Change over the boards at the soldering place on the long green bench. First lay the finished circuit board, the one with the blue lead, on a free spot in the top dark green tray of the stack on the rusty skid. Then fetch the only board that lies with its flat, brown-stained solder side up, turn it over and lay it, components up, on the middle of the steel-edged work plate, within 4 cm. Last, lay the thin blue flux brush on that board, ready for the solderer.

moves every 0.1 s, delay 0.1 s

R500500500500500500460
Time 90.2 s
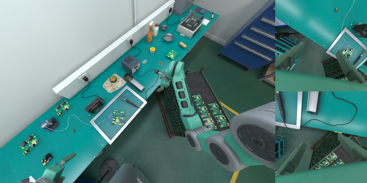C569 R545663328488599511530493595104e579627234 L407645202494599513537490592104e493611158

R496500497500500500460
R489501492500499500460
R477502484500499501500
R465503475499498502460
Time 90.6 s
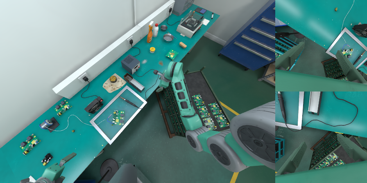C569 R542663326488599511530493595097e579627234 L407645202494599513537490592104e493611158

R455504467499498502460
R448505463499497502460
R444506461499497502467
R443507460499497503500
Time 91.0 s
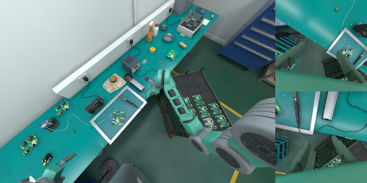C569 R524665314486599509527495596061e583627232 L407645202494599513537490592104e493611158

R443508460499497504500
R443509460499496504500
R443510461499496504500
R442512461499496504500
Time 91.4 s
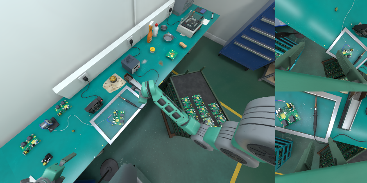C569 R502668298482598508522496597042e586627236 L407645202494599513537490592104e493611158

R443516462499495504500
R443519463499495504500
R444525465499494505500
R446531467499493506500
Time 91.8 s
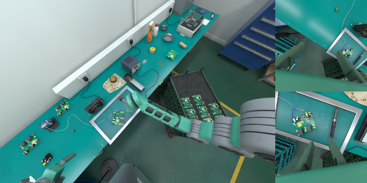C569 R479675284477597506516498599042e580629242 L407645202494599513537490592104e493611158

R456539475499493507500
R469544484499494506500
R483542493499496505500
R493533498
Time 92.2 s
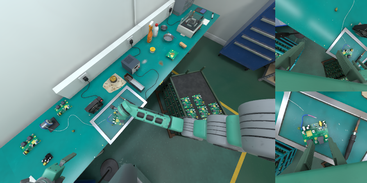C568 R466696280470595503507499600042e576635251 L410650206494599513536490593104e497617163

R498520501
hold
R500502501
hold
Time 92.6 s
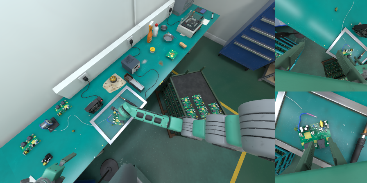C569 R462697275468595502507500600042e573630245 L407645202494599513537490592104e493611158

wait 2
R500500500
R500502498500499500500
R500504497500498500500
R500506497
R500506499
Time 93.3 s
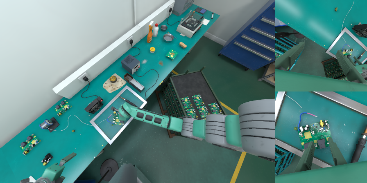C569 R463698274468595502506500600042e573630245 L407645202494599513537490592104e493611158

R500506500
R499506500
R499505500
R499506500
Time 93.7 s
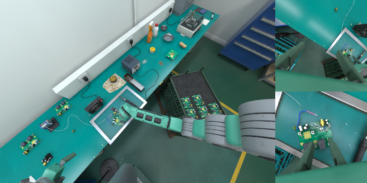C569 R463700274468595502505500600042e573630245 L407645202494599513537490592104e493611158

R500506500
R500507500
R500506500
R500506500
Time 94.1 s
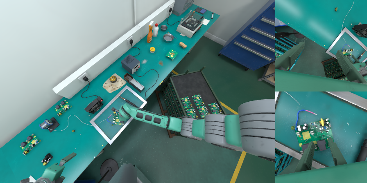C569 R462702274468595502505500600042e572630245 L407645202494599513537490592104e493611158

R500506500
R500507500
R500506500
R500500500500500500460
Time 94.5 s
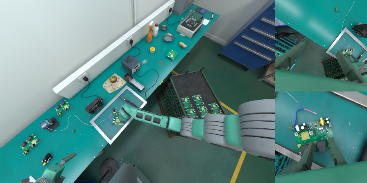C569 R462705274468595502505500600041e572630245 L407645202494599513537490592104e493611158

hold
hold
hold
hold
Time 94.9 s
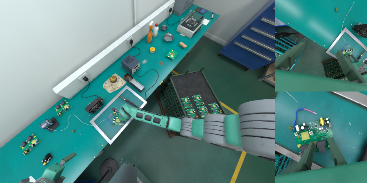C569 R462705274468595502505500600042e572630245 L407645202494599513537490592104e493611158

hold
hold
R500500500500500500516
hold
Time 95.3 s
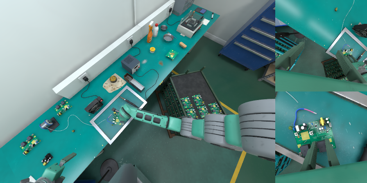C569 R462705274468595502505500600025e572630245 L407645202494599513537490592104e493611158

hold
hold
hold
hold
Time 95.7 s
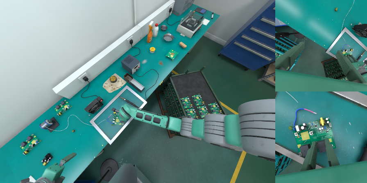C569 R462705274468595502505500600024e572630245 L407645202494599513537490592104e493611158

hold
hold
hold
hold
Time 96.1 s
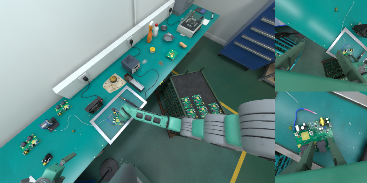C569 R462705274468595502505500600041e572630245 L407645202494599513537490592104e493611158

R500499500
R500495500
R500489500
R500485500
R500484500
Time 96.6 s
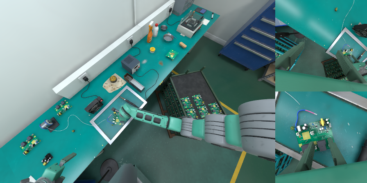C569 R462702274468595502505500600041e572630245 L407645202494599513537490592104e493611158

R499488500
R500494500
hold
hold
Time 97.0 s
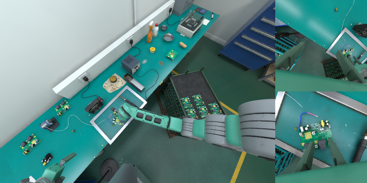C569 R462698274468595502505500600041e573630245 L407645202494599513537490592104e493611158

hold
R500501500
R500502500
R500504500500499500500
R500505500
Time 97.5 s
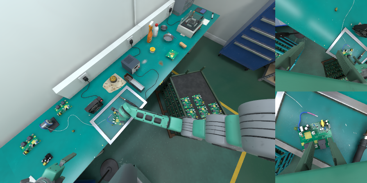C569 R462699274468595502505500600041e573630245 L407645202494599513537490592104e493611158

R500506501
R499506500
R499506500
R500506500
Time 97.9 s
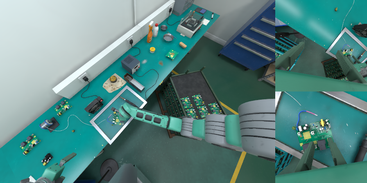C569 R462701274468595501504500600041e572630245 L407645202494599513537490592104e493611158

R500506500
R500506500
R499506500
R500506500
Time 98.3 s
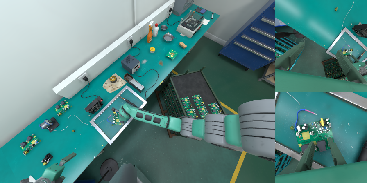C569 R462703274468595501504500600041e572630245 L407645202494599513537490592104e493611158

R500506500
R500505500
R500503500
hold
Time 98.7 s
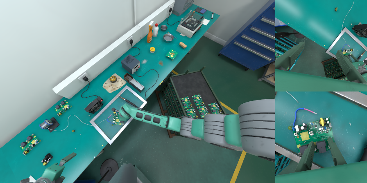C569 R462706274468595501504500600041e571630246 L407645202494599513537490592104e493611158

hold
R501500500500500500460
hold
hold
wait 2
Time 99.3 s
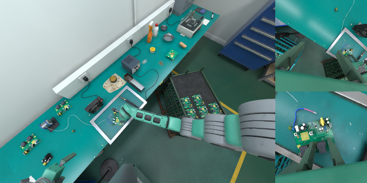C569 R462706274468595501504500600034e572630246 L407645202494599513537490592104e493611158

hold
hold
hold
hold
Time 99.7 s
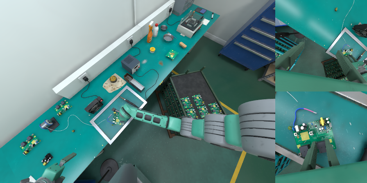C569 R462706274468595501504500600025e572630246 L407645202494599513537490592104e493611158

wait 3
R500492500
R500483500
R501468501
R504456502
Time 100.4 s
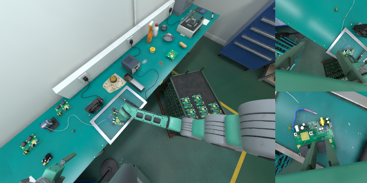C569 R462703274468595501504500600024e572630245 L407645202494599513537490592104e493611158

R510445506
R517442509
R522446512
R523454512
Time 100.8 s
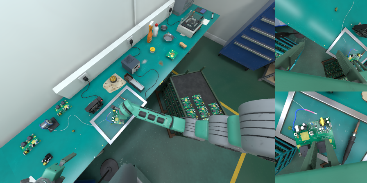C569 R465686275468595502504500600024e576629244 L407645202494599513537490592104e493611158

R519467510
R514478507
R507488504
hold
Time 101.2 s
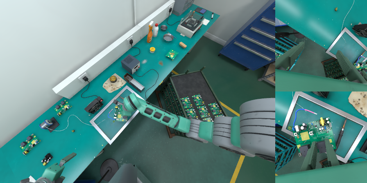C569 R474669280468595501504500600024e579628243 L407645202494599513537490592104e493611158

hold
hold
hold
hold
B502494500
